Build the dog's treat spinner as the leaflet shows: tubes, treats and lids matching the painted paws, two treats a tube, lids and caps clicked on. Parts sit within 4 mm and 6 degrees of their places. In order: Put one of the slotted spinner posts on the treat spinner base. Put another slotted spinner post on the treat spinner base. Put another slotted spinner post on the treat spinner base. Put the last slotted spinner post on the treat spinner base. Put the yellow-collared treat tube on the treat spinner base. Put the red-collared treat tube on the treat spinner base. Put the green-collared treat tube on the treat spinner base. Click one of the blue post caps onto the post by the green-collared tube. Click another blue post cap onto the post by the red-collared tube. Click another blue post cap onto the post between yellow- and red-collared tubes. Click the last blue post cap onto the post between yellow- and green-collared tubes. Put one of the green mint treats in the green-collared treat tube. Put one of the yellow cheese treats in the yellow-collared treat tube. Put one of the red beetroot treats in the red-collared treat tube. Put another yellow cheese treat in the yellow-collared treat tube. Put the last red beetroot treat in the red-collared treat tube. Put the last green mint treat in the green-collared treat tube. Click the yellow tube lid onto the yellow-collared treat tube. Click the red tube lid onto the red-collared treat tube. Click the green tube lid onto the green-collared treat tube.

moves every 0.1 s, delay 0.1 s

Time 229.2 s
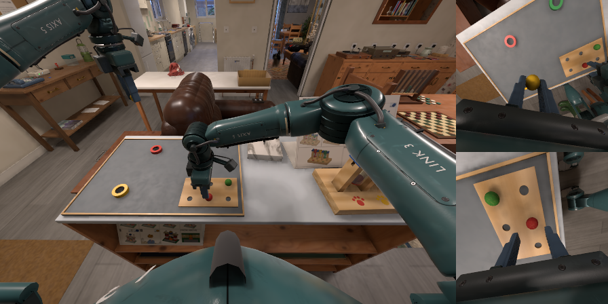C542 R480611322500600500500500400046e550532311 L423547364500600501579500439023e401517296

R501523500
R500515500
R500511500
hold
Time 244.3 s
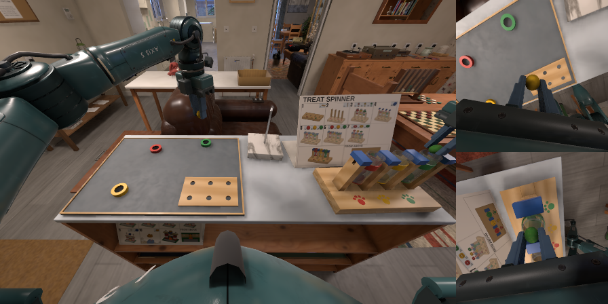C542 R652573336500600500503500400023e627525265 L472561364500600500579500439023e426521307

R500504500
hold
hold
hold
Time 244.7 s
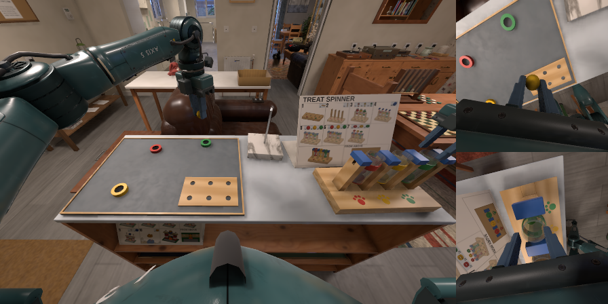C542 R652574336500600500503500400042e627526264 L472561364500600500579500439023e426521307

hold
hold
hold
R498499500
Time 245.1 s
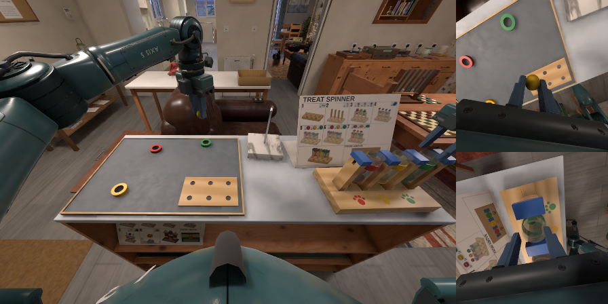C542 R652574336500600500503500400042e627526264 L472561364500600500579500439023e426521307

R486494501
R471489502
R453491503 L500500500
R441496504500499500526
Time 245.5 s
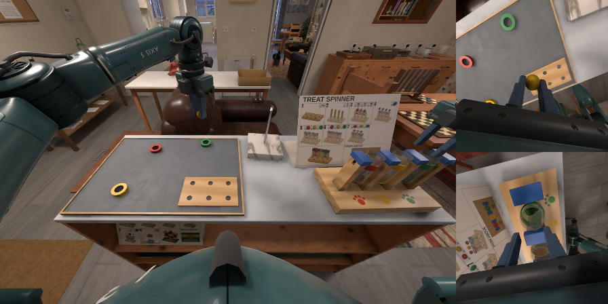C542 R644571336500600501503501400042e628526263 L472561364500600500579500439023e426521307

R435500504
R434500504e498496504
R433500504500499501500e495492510
R434500504
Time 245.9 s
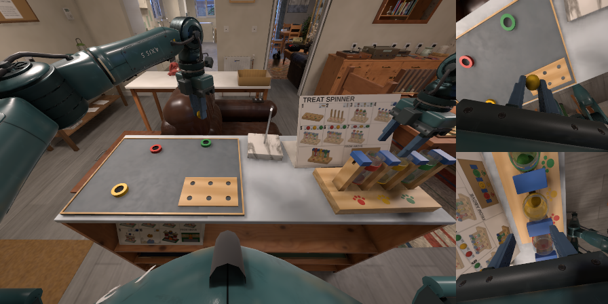C542 R614571338500600501505501400068e627524263 L472561364500600500579500439023e426521307

R433500504500499500500
R434501504499499500500
R435504504
R437507504500499501500e482491527
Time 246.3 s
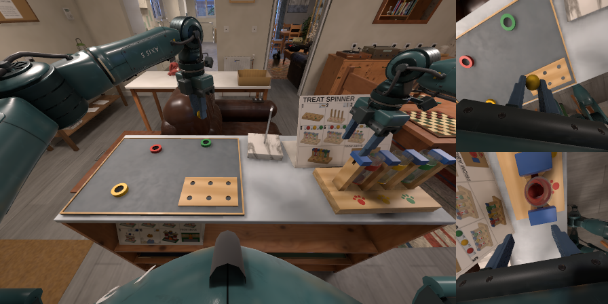C542 R590571339501600500506500400068e624522269 L472561364500600500579500439023e426521307

R439514504e480493528
R441521504e478496529
R444529504500499500500
R447535503500498500500
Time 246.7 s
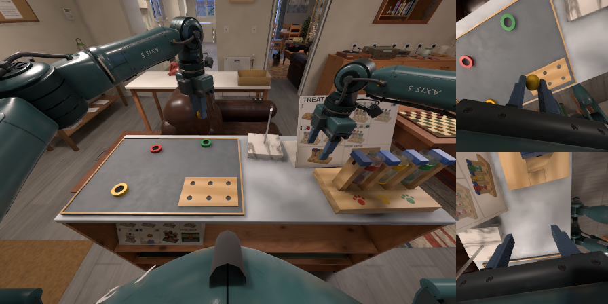C542 R562580340501600500507500400068e613520285 L472561364500600500579500439023e426521307

R449539503
R449540503
R451538504501499501500
R454535504
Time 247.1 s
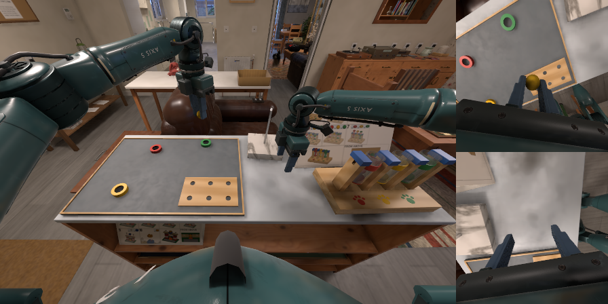C542 R541596341500600500509500400068e600525297 L472561364500600500579500439023e426521307

R466527503e473508518
R478517502e482505511
R491507501
R497502500500499500500
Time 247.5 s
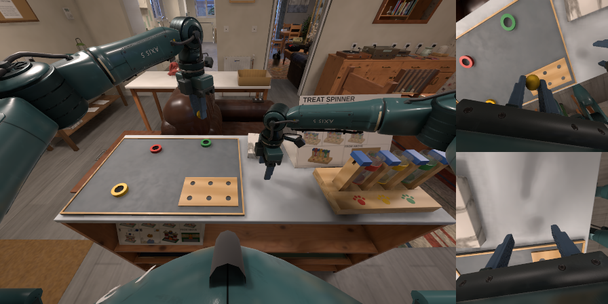C542 R530604342500600500509500400068e592528302 L472561364500600500579500439023e426521307

hold
hold
hold
B501503505
B502508515
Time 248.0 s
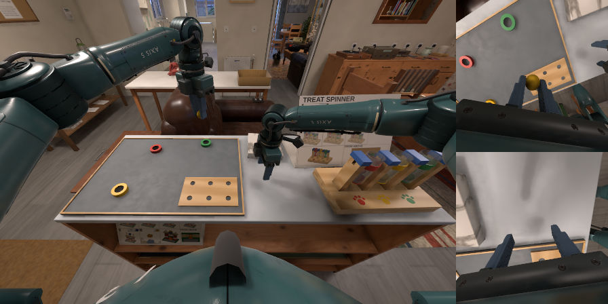C542 R530604342500600500510500400068e591528303 L472561364500600500579500439023e425521307

B504514527
B505519538
B506524547
B507529556
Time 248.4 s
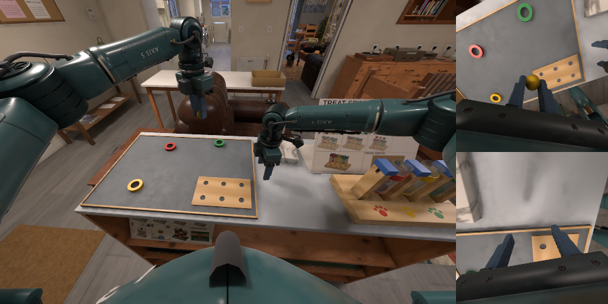C542 R530604342500600500510500400068e591528302 L472561364500600500579500439023e425521307

B508533563
B508536568
B508537572
B508538574
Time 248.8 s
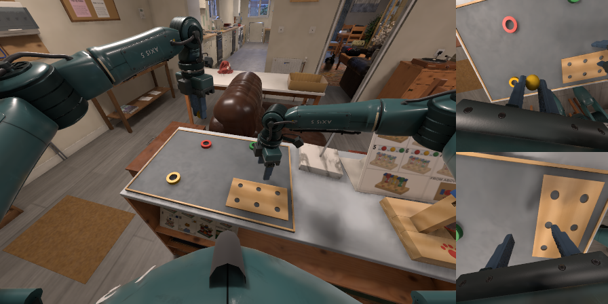C542 R530604342500600500510500400068e592528302 L472561364500600500579500439023e426521307

B509538574
B509538572
B508536569
B507533564
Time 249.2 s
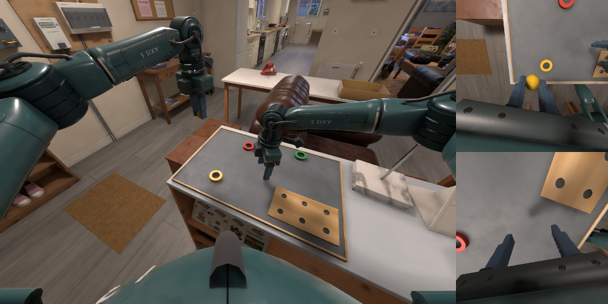C542 R530604341500600500510500400068e592528302 L472561364500600500579500439023e426521307

B506529557
B506524548
B505519538
B504514528
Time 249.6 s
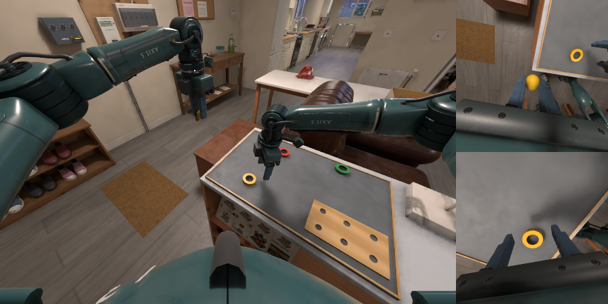C542 R530604342500600500510500400068e594528301 L473561364500600500579500439023e428521308

B503509517
hold
hold
hold
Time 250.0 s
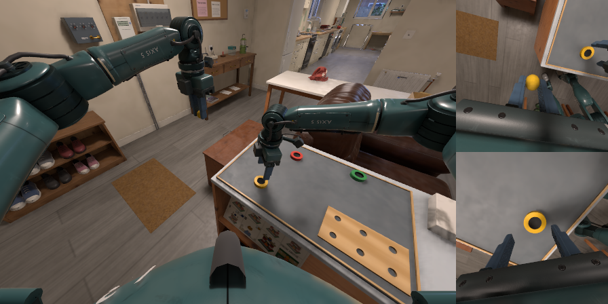C542 R530604342500600500510500400068e592528302 L473561364500600500579500439023e426521307

hold
hold
hold
hold
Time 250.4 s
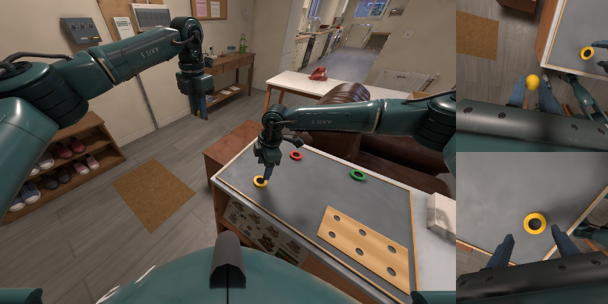C542 R530604342500600500510500400068e592528302 L472561364500600500579500439023e426521307

R499506499
R498513498
R497523496
R497528496
R498528496
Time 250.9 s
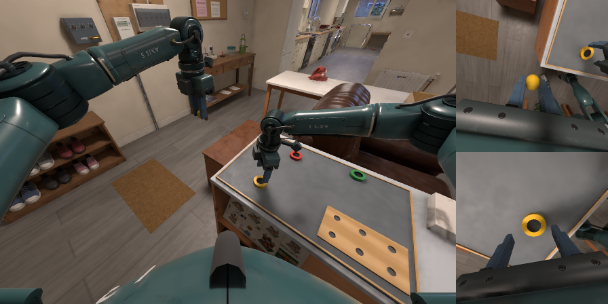C542 R529611340500600500510500400068e590532303 L472561364500600500579500439023e426521307

R499524498
R500517500
R500510501
R500504500
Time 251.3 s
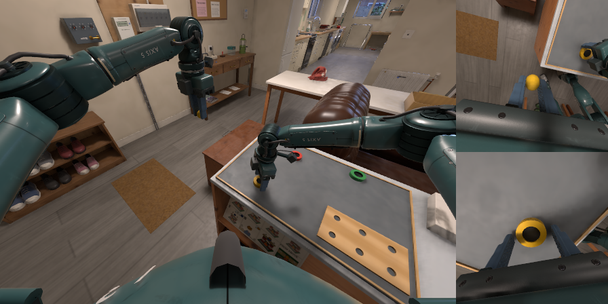C542 R529620340500600500510500400068e589536304 L472561364500600500579500439023e426521307

hold
R500500500
R500500500500500500460
R500500500500500500460
